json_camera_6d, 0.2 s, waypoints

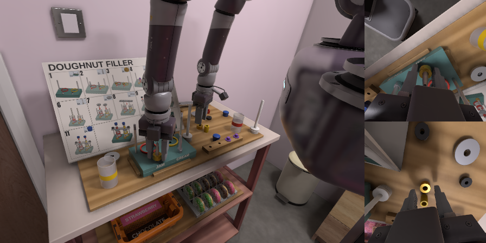R 80 -11 811, -7 87 48, 48 -39 78, 40. L -75 99 571, -7 87 48, -98 -14 12, 33. Base. Camera 438, 7 -87 -49
{"right": {"position": [0.080, -0.011, 0.811], "rotation": [-0.873, -0.291, 0.392, 0.483, -0.394, 0.782], "gripper": 0.040}, "left": {"position": [-0.075, 0.099, 0.571], "rotation": [-0.172, 0.464, -0.869, -0.983, -0.140, 0.120], "gripper": 0.033}, "base": [0.000, 0.000, 0.000]}

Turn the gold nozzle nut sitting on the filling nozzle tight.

{"right": {"position": [0.080, -0.011, 0.811], "rotation": [-0.873, -0.291, 0.392, 0.483, -0.394, 0.782], "gripper": 0.040}, "left": {"position": [-0.075, 0.099, 0.571], "rotation": [0.262, 0.483, -0.836, -0.963, 0.073, -0.260], "gripper": 0.033}, "base": [0.000, 0.000, 0.000]}
